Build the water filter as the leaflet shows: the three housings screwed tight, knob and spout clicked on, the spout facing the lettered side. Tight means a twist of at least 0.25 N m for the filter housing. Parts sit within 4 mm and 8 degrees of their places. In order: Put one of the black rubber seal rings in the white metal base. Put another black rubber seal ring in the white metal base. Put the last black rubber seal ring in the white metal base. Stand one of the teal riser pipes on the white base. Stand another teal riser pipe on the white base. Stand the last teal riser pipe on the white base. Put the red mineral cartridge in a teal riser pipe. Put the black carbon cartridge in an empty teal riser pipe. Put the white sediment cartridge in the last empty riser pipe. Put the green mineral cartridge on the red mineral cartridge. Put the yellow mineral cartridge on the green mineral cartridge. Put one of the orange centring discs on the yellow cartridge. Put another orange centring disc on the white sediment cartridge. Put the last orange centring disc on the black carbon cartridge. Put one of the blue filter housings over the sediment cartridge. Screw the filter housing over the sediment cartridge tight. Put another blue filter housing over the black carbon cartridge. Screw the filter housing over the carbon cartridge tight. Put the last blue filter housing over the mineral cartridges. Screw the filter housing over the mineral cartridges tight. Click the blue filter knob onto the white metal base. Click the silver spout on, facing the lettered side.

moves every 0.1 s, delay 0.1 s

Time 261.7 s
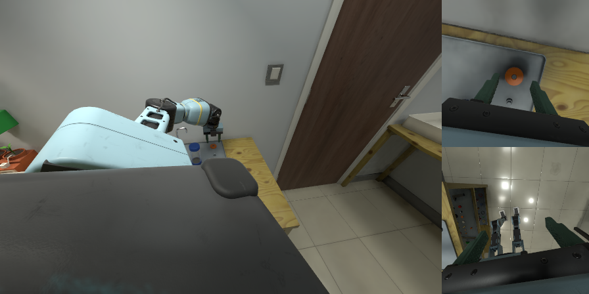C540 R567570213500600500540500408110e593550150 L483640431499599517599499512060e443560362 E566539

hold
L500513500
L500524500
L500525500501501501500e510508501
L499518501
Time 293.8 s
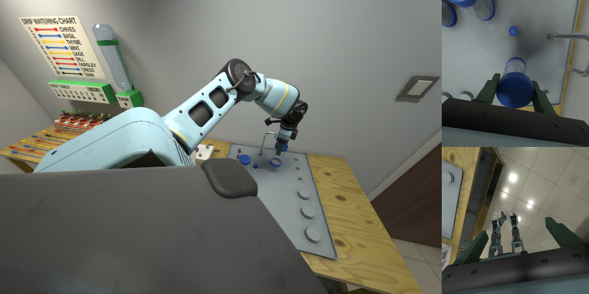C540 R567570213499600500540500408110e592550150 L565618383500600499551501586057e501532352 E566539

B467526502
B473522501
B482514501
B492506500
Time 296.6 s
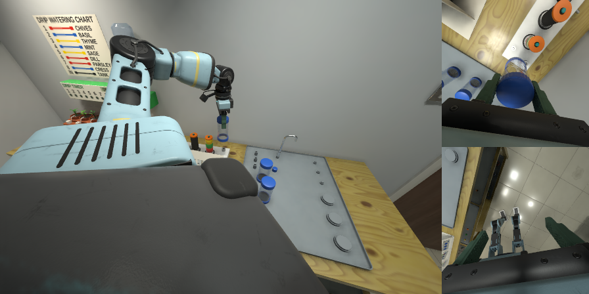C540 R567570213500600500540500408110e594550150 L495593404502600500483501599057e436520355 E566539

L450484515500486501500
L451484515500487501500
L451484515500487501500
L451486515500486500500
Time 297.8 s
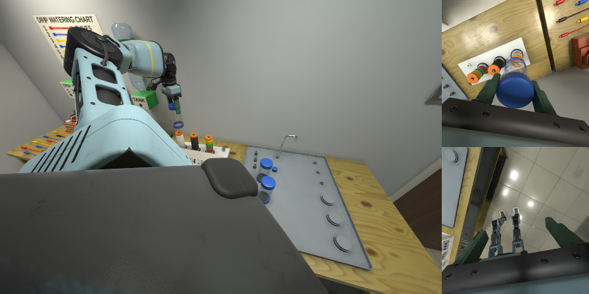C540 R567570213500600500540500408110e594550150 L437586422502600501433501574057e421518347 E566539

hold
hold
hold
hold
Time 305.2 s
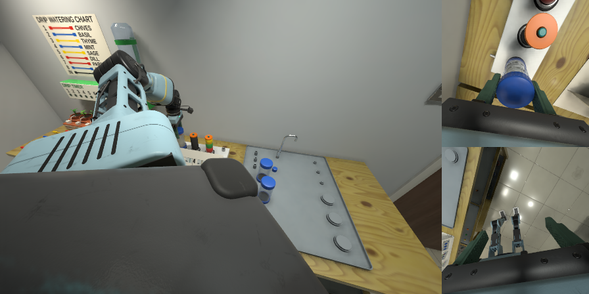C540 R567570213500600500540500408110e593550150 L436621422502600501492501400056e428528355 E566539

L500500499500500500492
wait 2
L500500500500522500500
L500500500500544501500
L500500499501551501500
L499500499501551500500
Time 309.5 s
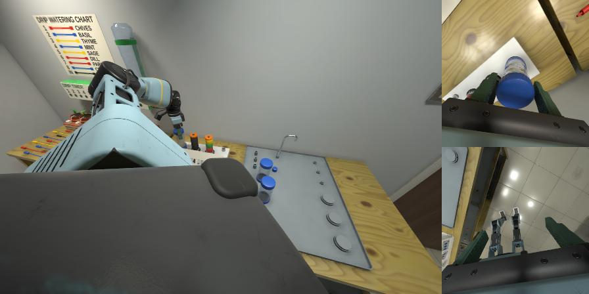C540 R567570213500600500540500408110e593550150 L436622422502600501449501586068e422534353 E566539

L500500500500449500500
L500500500499449500500
L500500500499449499500
L500500500499449499500
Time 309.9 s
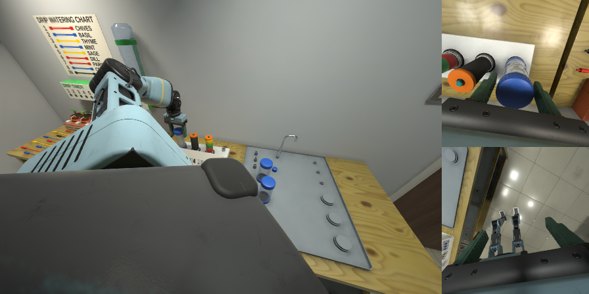C540 R567570213500600500540500408110e593550150 L436622422502600501403502526068e423532354 E566539

L500500500499449500500
L500500500499448500500e503498501
L500499500499448500500
L500499500500449500500
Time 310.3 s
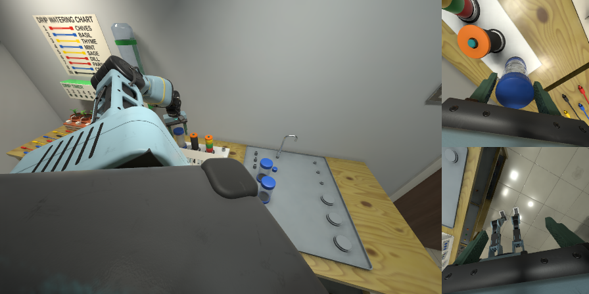C540 R567570213500600500540500408110e593550150 L436622422503600501413503450068e425531354 E566539

L500500501500449500500
L500500500499451500500
L500500500499460500500
L500500500500472500500
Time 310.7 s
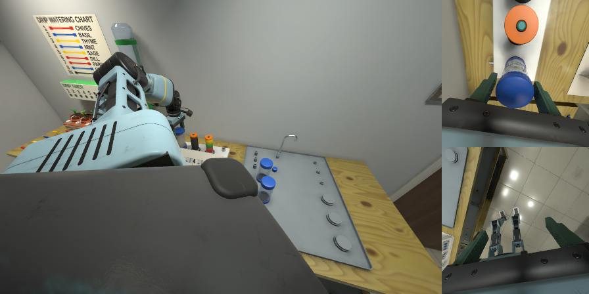C540 R567570213500600500540500408110e593550150 L436622422502600501470502405068e428529355 E566539

L500500500500485500500
hold
hold
L500500500500500499481
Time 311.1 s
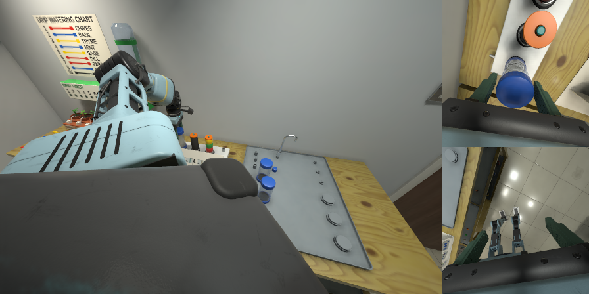C540 R567570213500600500540500408110e593550150 L436622423502600501489501401068e429528355 E566539

hold
hold
hold
hold
L500500499500501501492
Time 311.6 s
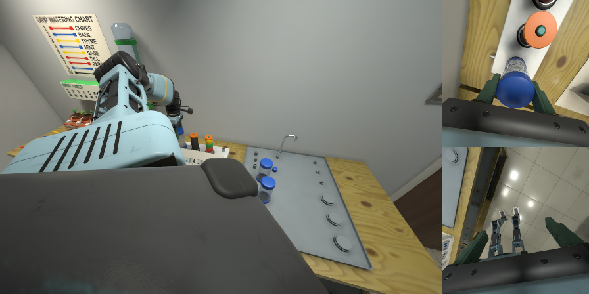C540 R567570213500600500540500408110e593550150 L436622423503600501490502401056e429528355 E566539

hold
L500500499500500500500
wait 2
L500500499500522500500
L500501499500543500500
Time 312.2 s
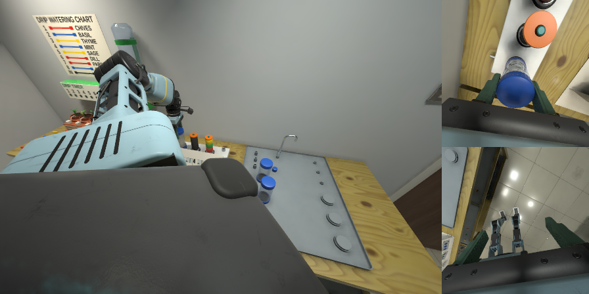C540 R567570213500600500540500408110e593550150 L436622423502600501489502401056e429528355 E566539

L500501499501551500500
L500501499501552500500
L500501499501552500500e491506497
L500501499501552500500
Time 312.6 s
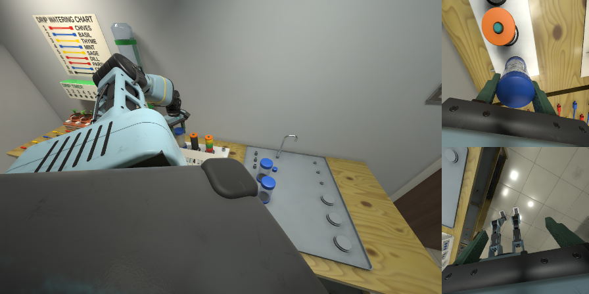C540 R567570213500600500540500408110e593550150 L436622423502600501427502431056e427530355 E566539

L500501499501553500500
L500501499502553500500
L500501499501552500500
L500501499501552500500
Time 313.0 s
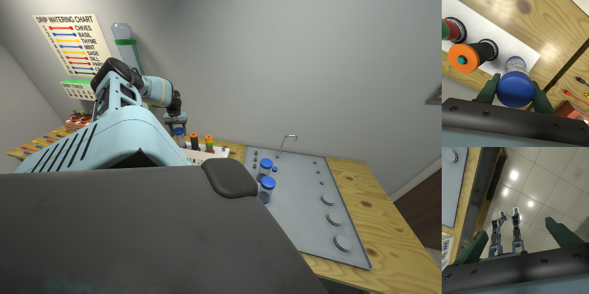C540 R567570213500600500540500408110e593550150 L436622423502600501400502503056e424532354 E566539

L500501499501552500500
L499501499500552500500
L499501499500552500500
L499501499501552500500
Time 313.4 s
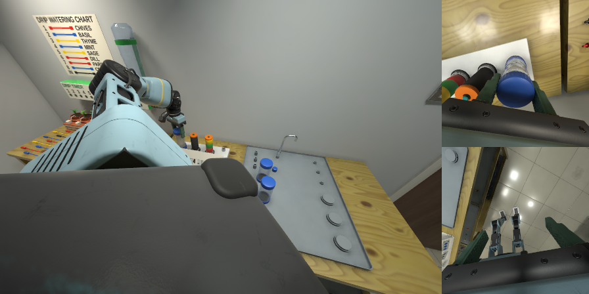C540 R567570213500600500540500408110e593550150 L436622423502600501431501573056e422533354 E566539

L499501499501552500500
L499501499501552501500
L499501500502552501500
L499501500502552501500e494505498
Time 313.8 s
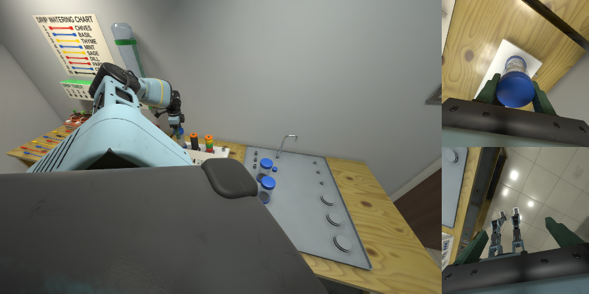C540 R567570213500600500540500408110e593550150 L436622422503600500503500600056e421535353 E566539

L499501500502552500500
L499501500502551500500
L499501500502551500500
L499501500501550500500
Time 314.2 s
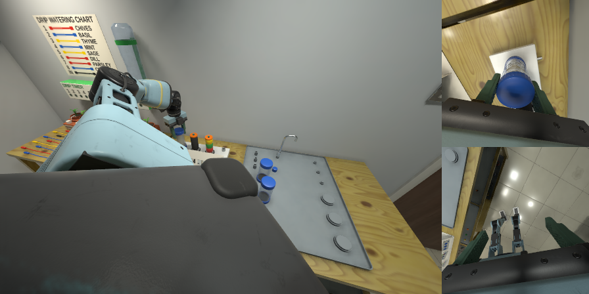C540 R567570213500600500540500408110e593550150 L436622422502600500573498569056e420537353 E566539

L500501500501541499500
L500501500501529499512
L500501500501515499500
hold
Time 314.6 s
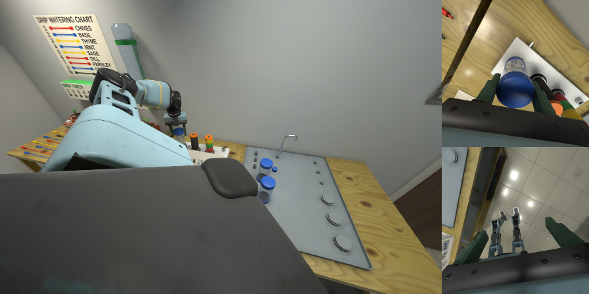C540 R567570213500600500540500408110e593550150 L436623422501600500599498514061e419537353 E566539

hold
L500500500500496500500
L500500500500479500500
L500500500500460500500
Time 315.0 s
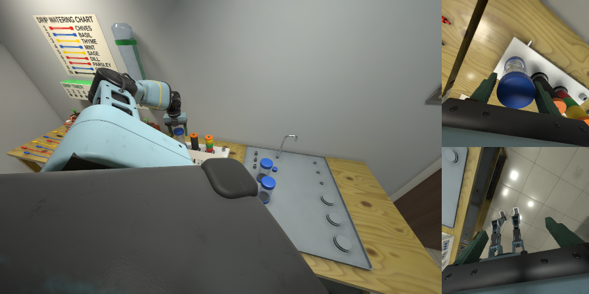C540 R567570213500600500540500408110e593550150 L436623422502600501599498513068e419537353 E566539

L500500500499451500500
L500500501499449499500
L500500501500449499500
L500499500500450500500e500499501
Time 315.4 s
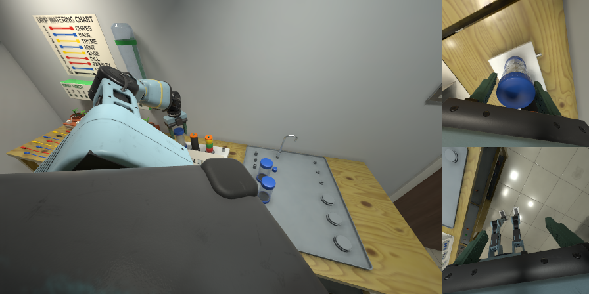C540 R567570213500600500540500408110e593550150 L436623423502600501569498572068e420536353 E566539

L500499499499450500500
L500500500499449499500
L500500500499449500500
L500500500499450500500
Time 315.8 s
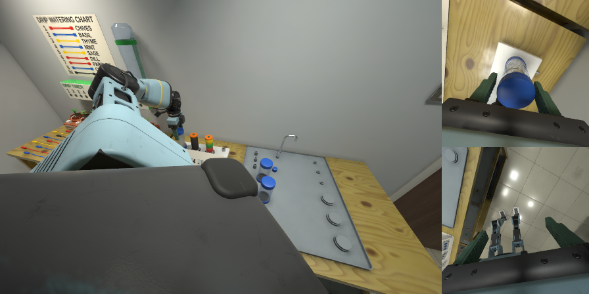C540 R567570213500600500540500408110e593550150 L436623423502600501499499600068e421535353 E566539

L500500500500450500500
L499500500500449500500
L500500500499449499500
L500500500499449499500e501500501
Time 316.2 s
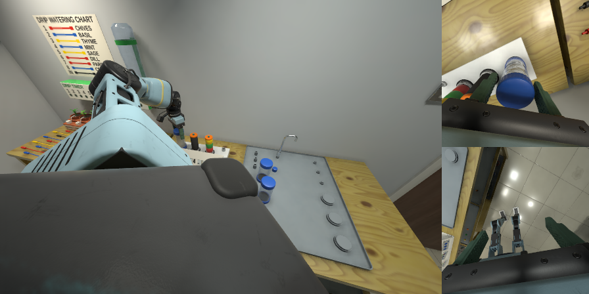C540 R567570213500600500540500408110e593550150 L436623423502600501430500572068e423533354 E566539

L500500500499450500500
L501500500499450500500
L500500500499449500500
L500500500500449500500
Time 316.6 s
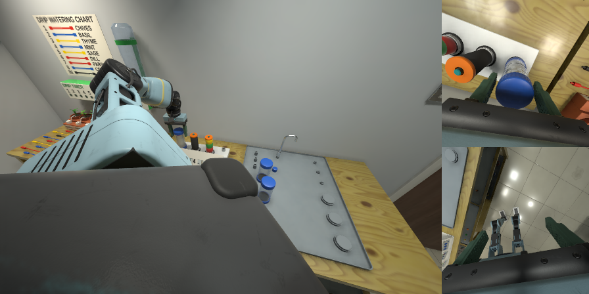C540 R567570213500600500540500408110e593550150 L436623422502600501400502503068e424532354 E566539

L500500500500450500500
L500500500499450500500
L500500500499449500500
L500500500499451499500
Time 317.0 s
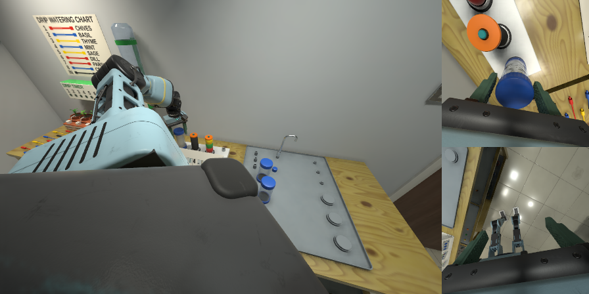C540 R567570213500600500540500408110e593550150 L436623422502600501426502433068e426530355 E566539

L500499500499461499500
L500499500500472500500e501499501
L500500500500485500500
hold
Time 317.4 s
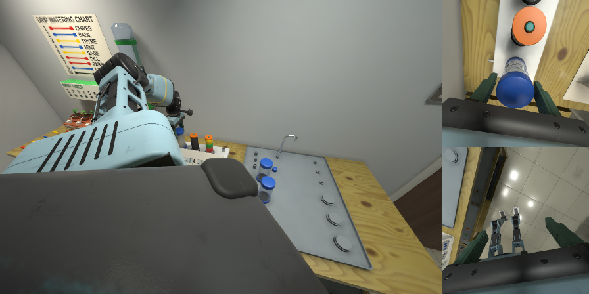C540 R567570213500600500540500408110e593550150 L436622423502600501477502403068e428529355 E566539

hold
L500500500500500500481
hold
hold
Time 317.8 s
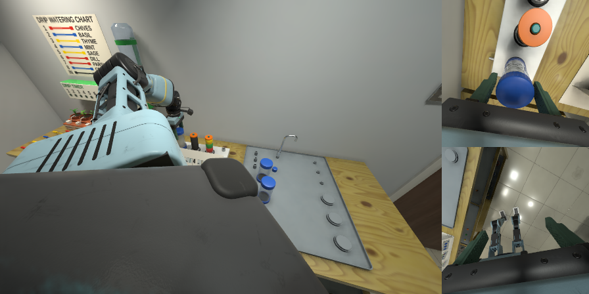C540 R567570213500600500540500408110e593550150 L436623422503600501482502402060e428529355 E566539

hold
hold
L500500499500501500492
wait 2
L500500500500521501500
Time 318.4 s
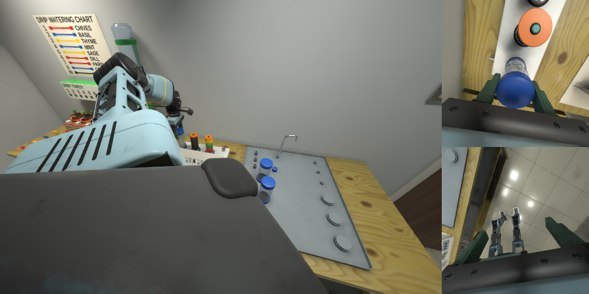C540 R567570213500600500540500408110e593550150 L436623423503600501481502402057e428529355 E566539

L500501500500542501500
L500501499501550500500
L500501499501550500500
L500501499501550500500
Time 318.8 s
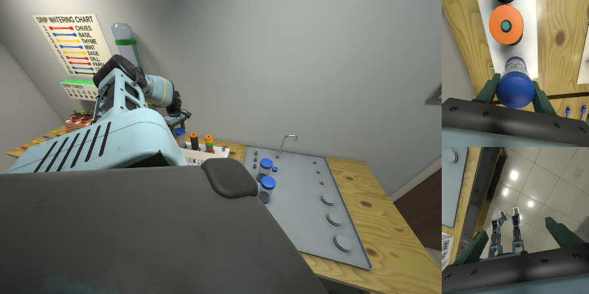C540 R567570213500600500540500408110e593550150 L436623423502600501436502423057e426530355 E566539

L500501500501551500500
L500501500501551500500
L500501499501550500500
L500501499501550500500
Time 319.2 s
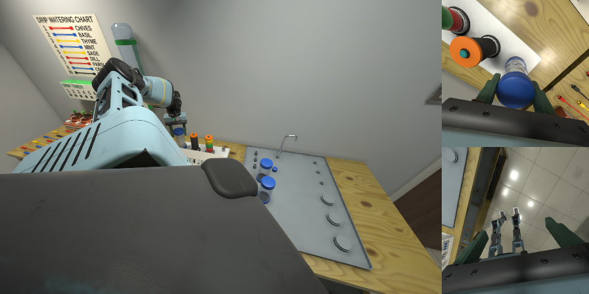C540 R567570213500600500540500408110e593550150 L436623423502600500401502489057e425532355 E566539

L500501499501551500500
L500501499501551500500
L500501499501550500500e493506498
L499501499501550500500
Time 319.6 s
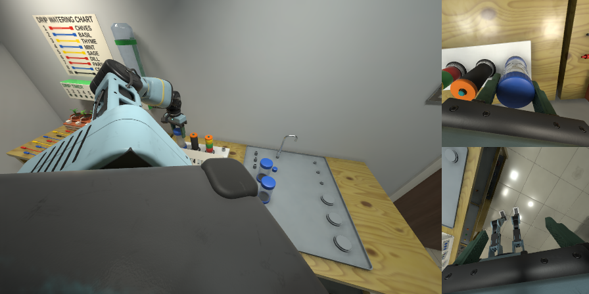C540 R567570213500600500540500408110e593550150 L436623423502600501421501561057e423533354 E566539

L499501499501550500500
L499501499501551501500
L499501500501551501500
L499501500501550501500
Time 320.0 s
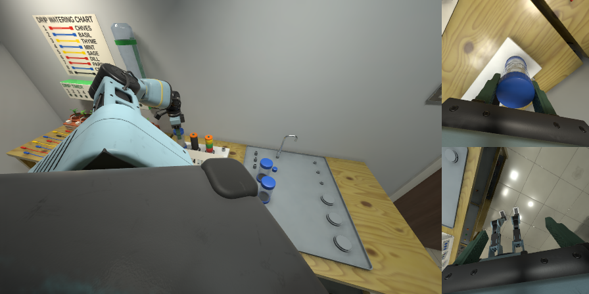C540 R567570213500600500540500408110e593550150 L436623422503600501486500599057e421535353 E566539

L499501500502550500500
L499501500502550500500
L500501500502551500500
L500501500502551500500
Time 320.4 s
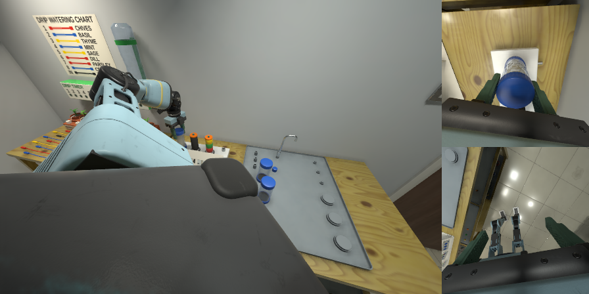C540 R567570213500600500540500408110e593550150 L436623422502600500558499582057e420536353 E566539

L500501500502549500500
L500501500501539499500
L500501500501527499512
L500501500501515499500
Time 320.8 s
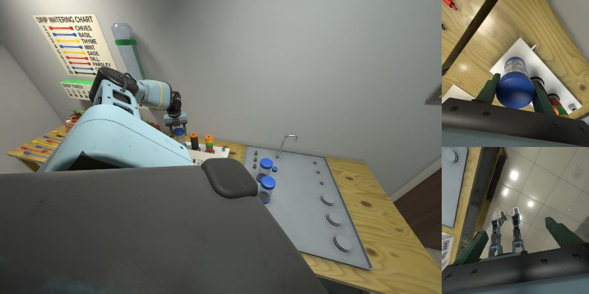C540 R567570213500600500540500408110e593550150 L436623423501600501597498525057e420537353 E566539

hold
hold
L500500500500496500500
L500500500499477500500
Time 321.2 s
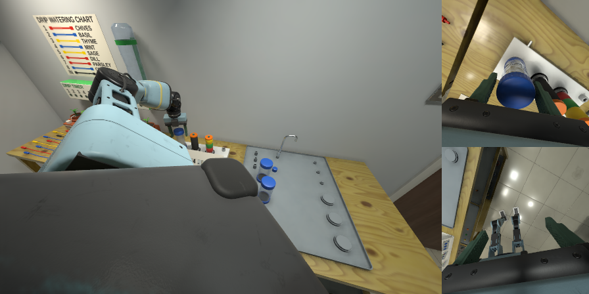C540 R567570213500600500540500408110e593550150 L436623423502600501599498512069e420537353 E566539

L500500500499456500500e500501500
L500500500499447500500
L500500500500446499500
L500500500500445500500
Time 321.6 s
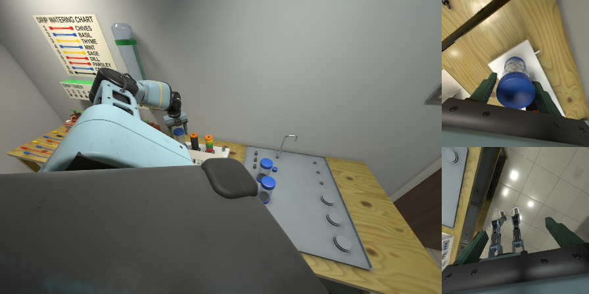C540 R567570213500600500540500408110e593550150 L436623423502600501578498562069e420537353 E566539

L500499500499445500500
L500500500499445499500
L500500500500445499500
L500500500499446500500
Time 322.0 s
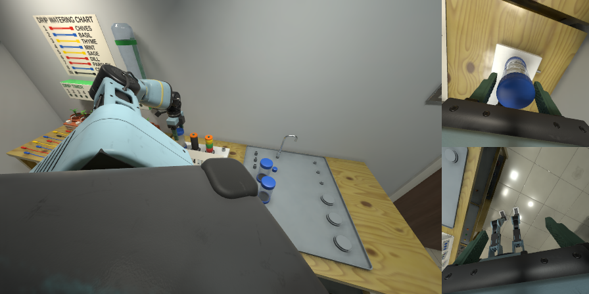C540 R567570213500600500540500408110e593550150 L436623423502600501507499600069e421535353 E566539

L500500500499446500500e502499501
L500500500499446500500
L500500500500446500500
L500500500500445500500
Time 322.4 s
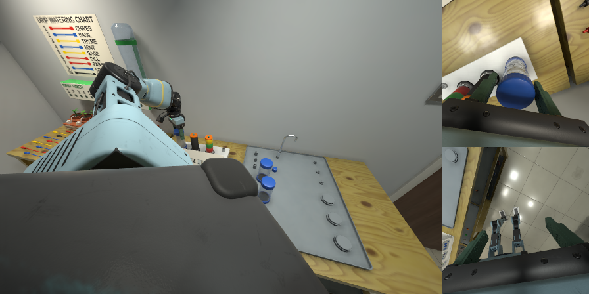C540 R567570213500600500540500408110e593550150 L436623422502600501431501573069e422534354 E566539

L500500500499445499500
L500500500499446499500
L500500500499446500500
L500500500499445500500e503498501
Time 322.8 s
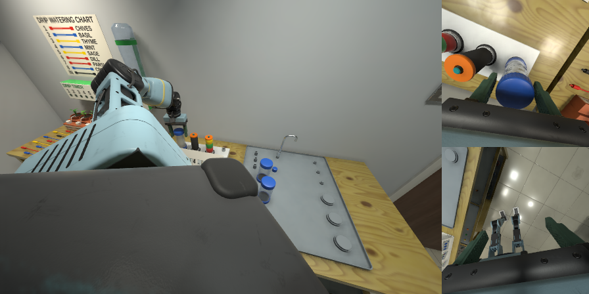C540 R567570213500600500540500408110e593550150 L436623423502600501400502499069e424532354 E566539

L500499500499445500500
L500500500499446500500
L500500500500448500500
L500500500500456500500
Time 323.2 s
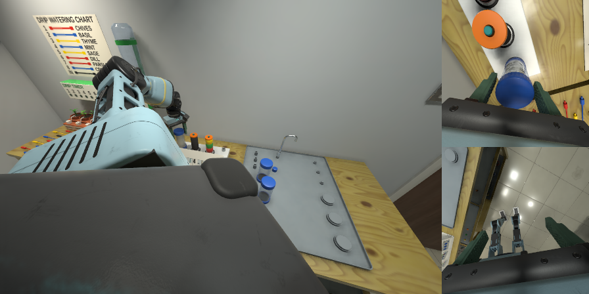C540 R567570213500600500540500408110e593550150 L436623422502600501434502425069e426531355 E566539

L500499500499468500500
L500500500500483500500
L500500500500495500500
hold
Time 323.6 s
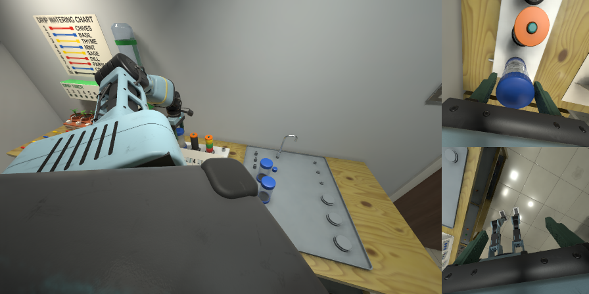C540 R567570213500600500540500408110e593550150 L436623423502600501477502403069e428529355 E566539

L500501500500500500477
hold
hold
hold
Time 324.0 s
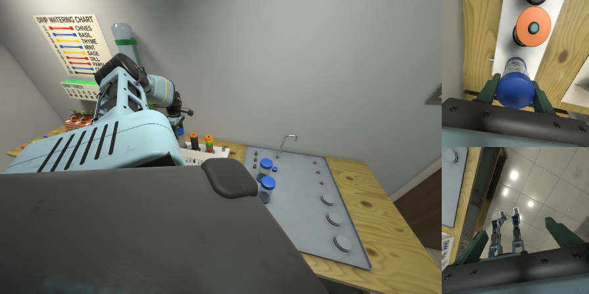C540 R567570213500600500540500408110e593550150 L436623423502600501478502402056e428529355 E566539

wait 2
L500500500500522500500
L500500500500544500500
L500500500501551500500
L500500500501552500500e492506498
